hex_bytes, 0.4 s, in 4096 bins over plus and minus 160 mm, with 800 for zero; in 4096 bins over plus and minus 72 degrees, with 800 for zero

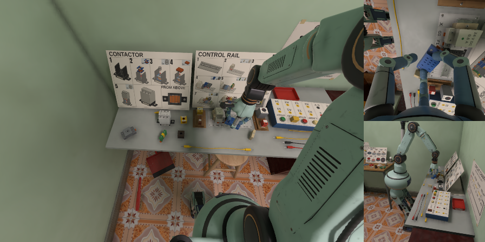R 246 569 327, -6 99 -9, 48 11 87, 38, tips 0 -25 145, 25 13 146, -25 12 146. Base. Camera 673, 0 86 51, 100 0 0

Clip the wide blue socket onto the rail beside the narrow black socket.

7DB96A7D37FD792448D61800800800800800800800800800800800800
